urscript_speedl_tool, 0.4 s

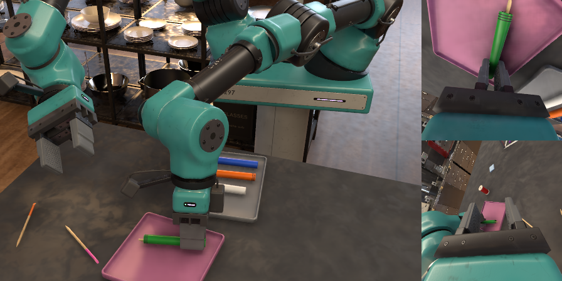R -215 428 587, 28 32 -90, -86 51 -9, 50. L -26 575 559, -2 97 -24, 9 24 97, 14. Camera 595, 0 56 83, 100 -1 0

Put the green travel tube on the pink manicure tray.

speedl(in_tool([0.000, 0.000, 0.000, 0.00, 0.00, 0.00]), a=5) # right
rq_move(121) # right
speedl(in_tool([0.000, 0.000, 0.000, 0.00, 0.00, 0.00]), a=5) # left
rq_move(190) # left
